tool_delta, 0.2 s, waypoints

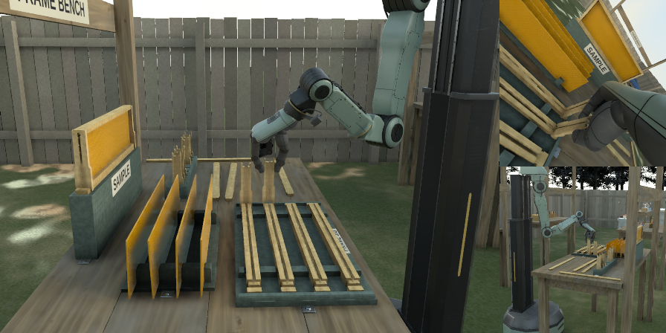R 53 310 1173, 1 97 26, -100 2 -3, 12, tips 20 33 149, 22 74 150, 8 54 76, -14 52 67. Base. Camera 440, 0 26 97, 100 0 0

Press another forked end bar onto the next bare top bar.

R502500508500500500488t502518496i503482494m500500500r500499501 B500500500
